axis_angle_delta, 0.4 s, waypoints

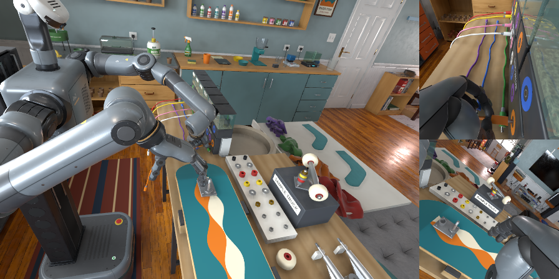R 444 -421 1175, 0 0 -100, 100 0 0, 96, tips 17 -13 122, 29 106 123, 6 107 125, -18 107 121. L 614 -35 972, 57 3 -82, 47 -83 30, 0, tips 15 -38 107, 24 -53 110, 6 -45 64, -14 -43 57. Base. Camera 393 -826 1570, 24 79 -56, 97 -21 12

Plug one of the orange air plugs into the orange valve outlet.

right position: 0.1 0.0 0.0; rotation: 0.22 0.66 -0.72 0.1; thumb: 0.0 0.0 0.0
left position: 0.3 0.0 0.4; rotation: -0.11 -0.99 -0.07 0.3; gripper: 0.1; thumb: 0.4 -1.0 -0.5; index: -0.1 1.2 -0.8; middle: 0.0 0.0 0.0; ring: 0.0 0.0 0.0
base: 0.0 0.0 0.0
